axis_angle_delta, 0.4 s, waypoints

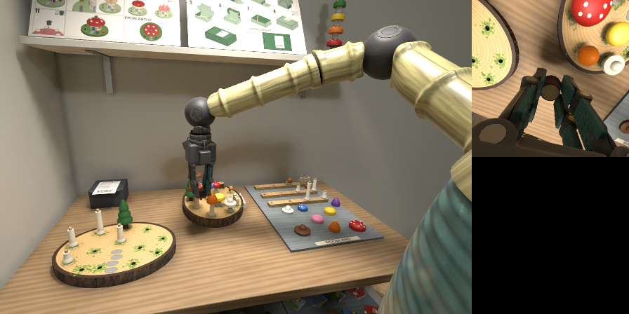R 770 31 165, 0 0 -100, 0 -100 0, 23. Base. Camera 99 239 480, 86 -42 -29, -42 -90 4

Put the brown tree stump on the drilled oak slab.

position: -5.5 10.8 -1.6; rotation: 0.88 0.48 -0.04 0.3; gripper: 0.0
base: 0.0 0.0 0.0
